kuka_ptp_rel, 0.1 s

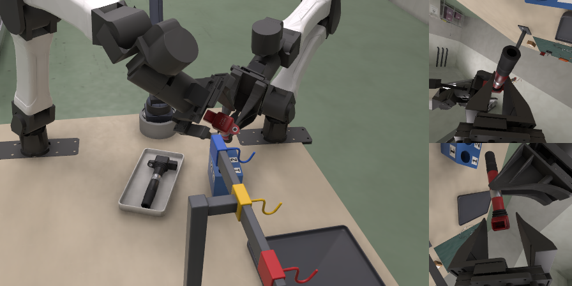R joints 41 14 81 39 56 26, 327 82 234, 8 82 -57, -54 52 67, 60. L joints 42 -51 153 -1 95 12, 286 104 187, 78 -59 -20, 56 81 -19, 21. Camera 980 -92 685, -78 20 -59, 19 98 7

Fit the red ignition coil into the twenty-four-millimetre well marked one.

R: PTP_REL {A1 0.02, A2 0.05, A3 0.00, A4 -0.02, A5 0.00, A6 0.00}
L: GRIP(11.2)
